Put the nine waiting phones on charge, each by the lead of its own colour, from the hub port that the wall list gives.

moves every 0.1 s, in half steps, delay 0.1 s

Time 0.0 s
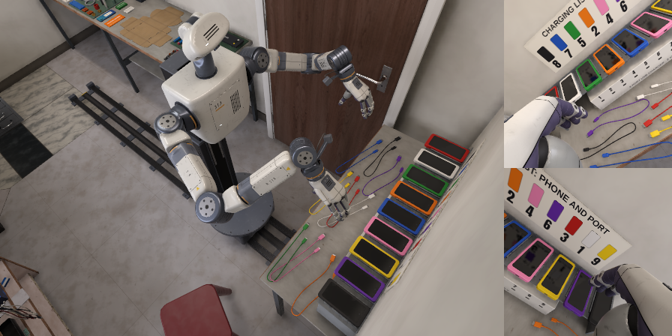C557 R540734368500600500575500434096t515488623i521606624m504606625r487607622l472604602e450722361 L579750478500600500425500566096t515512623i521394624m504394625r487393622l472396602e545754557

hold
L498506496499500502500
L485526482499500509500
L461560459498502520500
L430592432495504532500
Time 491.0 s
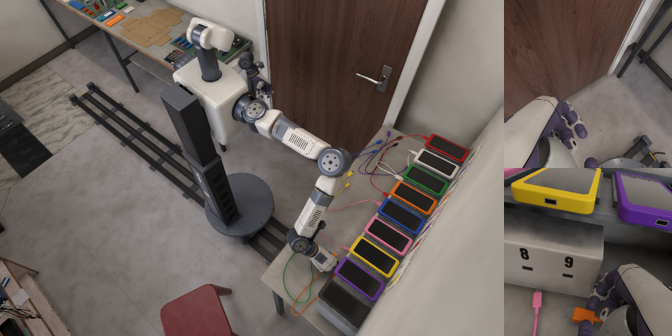C557 R550826351535589528562500422004t518532606i518560608m507543567r491541559l479540553e548731403 L486811562494574433424453455014t517474606i517433608m507457574r490460566l479461560e397803583

R500496500r499501499
hold
hold
R513480530
R524462562
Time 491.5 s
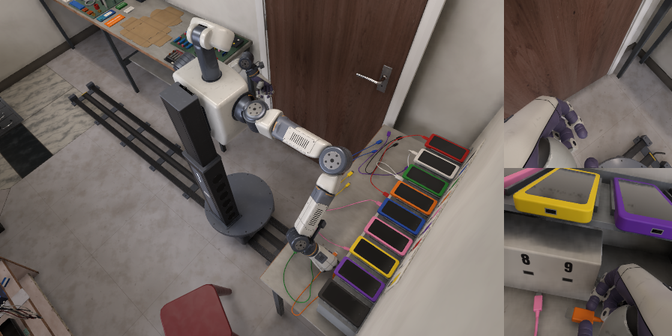C557 R550825351535589528562500422005t518532606i518560608m507544565r490542558l479541553e549730404 L486811562494574433424453455014t517474606i517433608m507457574r490460566l479461560e397803583

R534450582t500502499
R539448585498498499500t500503498i501495498m500500499r500501499
R535442580l500501499
R528434571498500499500t500504498i501494497m500500498r500501498
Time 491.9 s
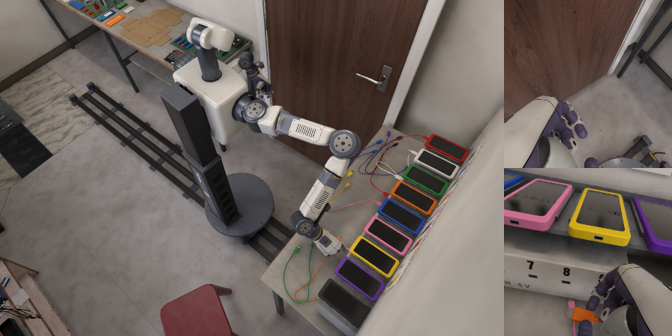C557 R556816366536589528562499422005t518532606i518559608m507544565r490542558l479541553e559725420 L486811562494574433424453455014t517474606i517433608m507457574r490460566l479461560e397803583

R523424560498500496500t500505497i501493496
R520414549494498494500i501492496m500501499r500501499l500500499
R514406531492498493500
R508402514491500492500
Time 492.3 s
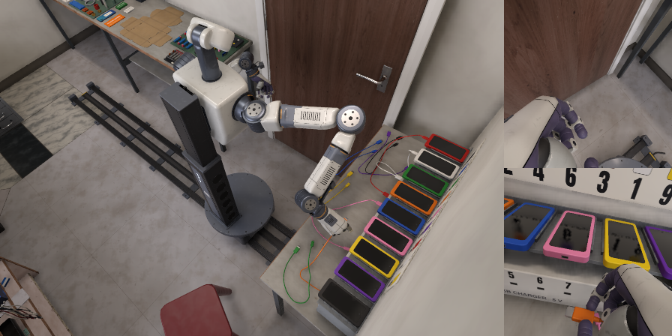C557 R561800378538589525562496422005t518532606i518560608m507545563r490543556l478542551e566718439 L486811562494574433424453455014t517474606i517433608m507457574r490460566l479461560e397803583

R503398499490500490500
R500398493490500490500
R499400490489500491500
R499400490487500490500
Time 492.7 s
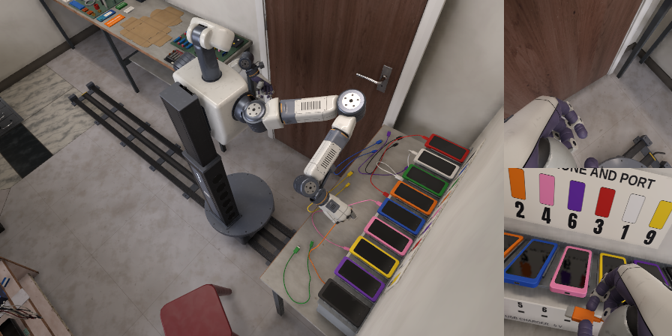C557 R562776379544588517561485422005t519532606i518560608m507545563r490543556l478542551e567713451 L486811562494574433424453455014t517474606i517433608m507457574r490460566l479461560e397803583

R500400488488498489500
R499400490488498489500e496482507
R499400490489500491500e495478509
R499398490487500490500
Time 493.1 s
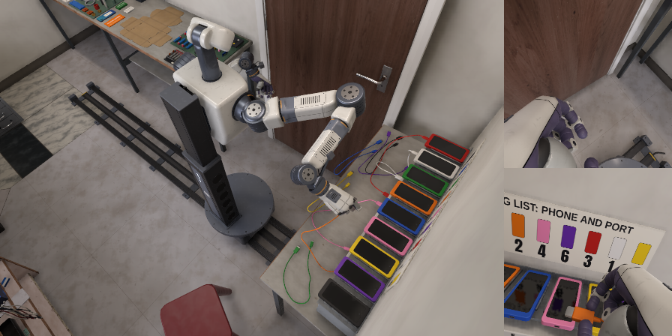C557 R562758377549586511561475424005t519532606i518560608m507545563r490543556l478542551e566711453 L486811562494574433424453455014t517474606i517433608m507457574r490460566l479461560e397803583

R499400490488500489500
R500400488488500489500
R500400488489500491500e492476498
R500398488489500491500e485452503
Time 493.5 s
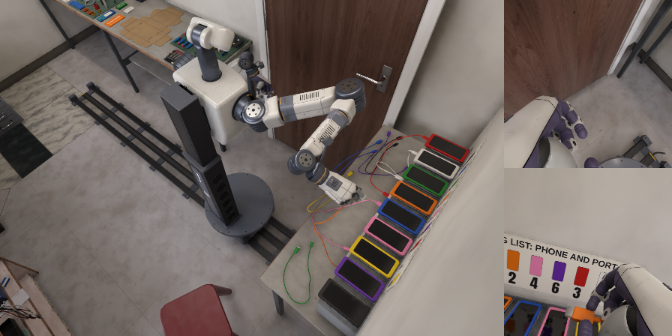C557 R562736375555583503558464427005t519532606i518559608m507545563r490543556l478542551e566707454 L486811562494574433424453455014t517474606i517433608m507457574r490460566l479461560e396803582

R499400490488500489500e482448503
R498398492488500489500e483454502
R499402490487500490500e477446508
R499410490489500491500e475446507
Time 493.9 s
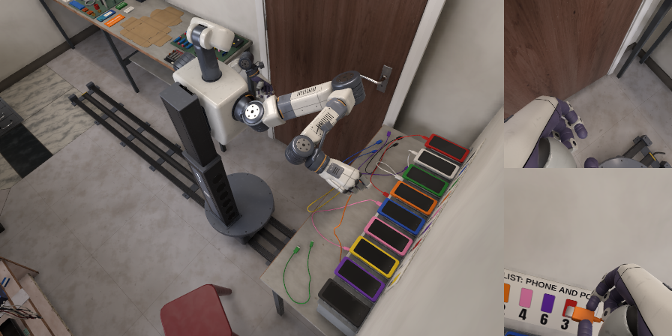C557 R562715372561579496555454430005t519532606i518559608m507545563r490543556l478542551e562698455 L486811562494574433424453455014t517474606i517433608m507457574r490460566l479461560e396803583

R499442495492500493500e484468504
hold
Rt499504498i501493497
Rt499502499i501495498
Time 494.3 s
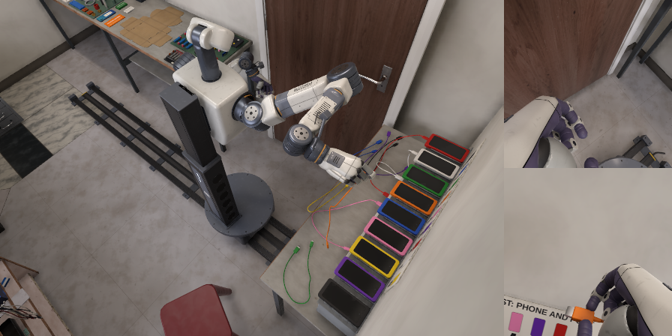C557 R562702371564576492553448433005t519532606i518559608m507545563r490543556l478542551e559690455 L486811562494574433424453455014t517474606i517433608m507457574r490460566l479461560e397803583

Rt499501499i501496498l501500501
Rm500499501r500499501
Rm500499502
hold
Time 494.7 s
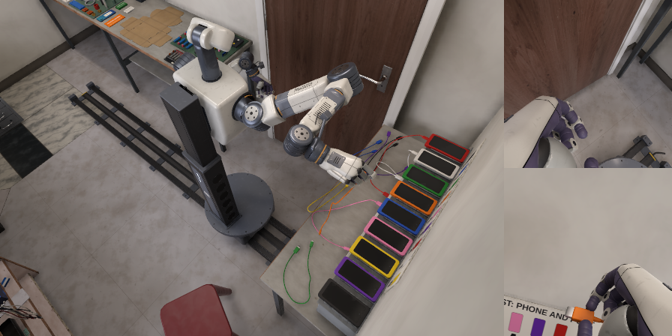C557 R562702371564576492553448433005t518532606i518559608m507545563r490543557l478542551e559691456 L486811562494574433424453455014t517474606i517433608m507457574r490460566l479461560e397803583

hold
hold
hold
hold
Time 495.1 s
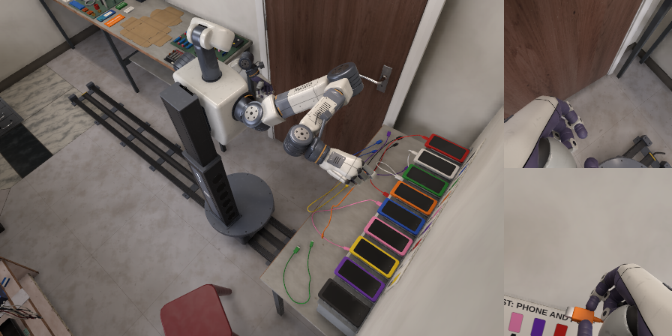C557 R562702371564576492553448433005t518532606i518559608m507544565r490542557l479541552e559691456 L486811562494574433424453455014t517474606i517433608m507457574r490460566l479461560e397803583

hold
hold
hold
hold
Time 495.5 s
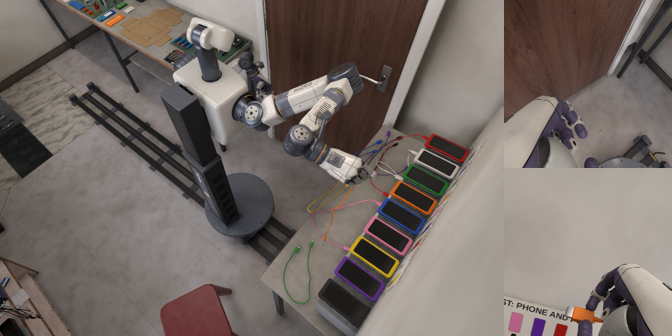C557 R562702371564576492553448433005t518532606i518559608m507544565r490542557l479541552e559691456 L486811562494574433424453455014t517474606i517433608m507457574r490460566l479461560e397803583

hold
hold
hold
hold
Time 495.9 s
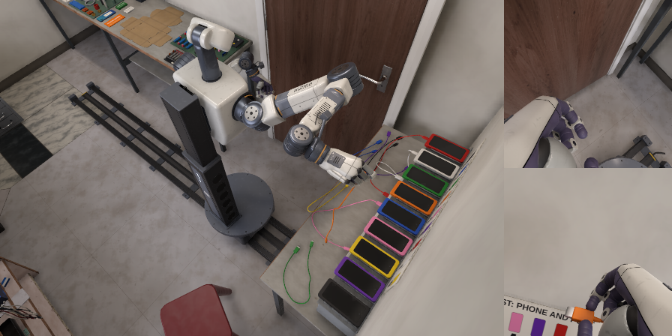C557 R562702371564576492553448433005t518532606i518559608m507544565r490542557l479541552e559691456 L486811562494574433424453455014t517474606i517433608m507457574r490460566l479461560e397803583

hold
hold
hold
hold
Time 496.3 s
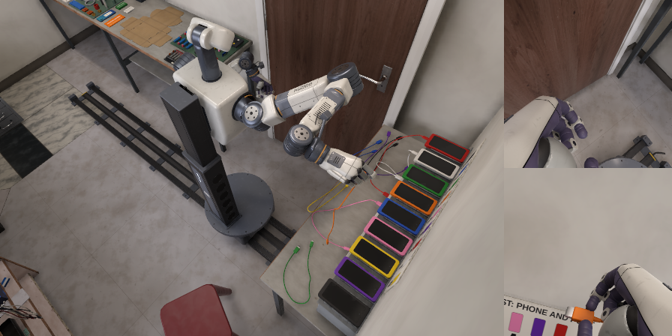C557 R562702371564576492553448433005t518532606i518559608m507544565r490542557l479541552e559691456 L486811562494574433424453455014t517474606i517433608m507457574r490460566l479461560e397803583

hold
hold
hold
hold
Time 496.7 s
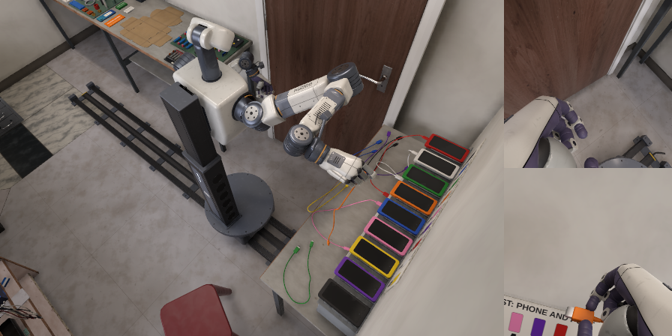C557 R562702371564576492553448433005t518532606i518559608m507544565r490542557l479541552e559691456 L486811562494574433424453455014t517474606i517433608m507457574r490460566l479461560e397803583

hold
hold
hold
hold
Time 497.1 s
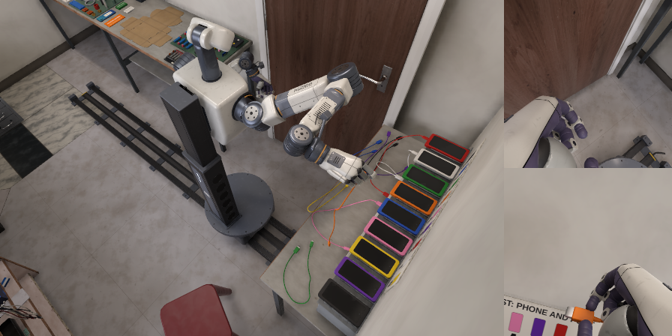C557 R562702371564576492553448433005t518532606i518559608m507544565r490542557l479541552e559691456 L486811562494574433424453455014t517474606i517433608m507457574r490460566l479461560e397803583

hold
hold
hold
hold
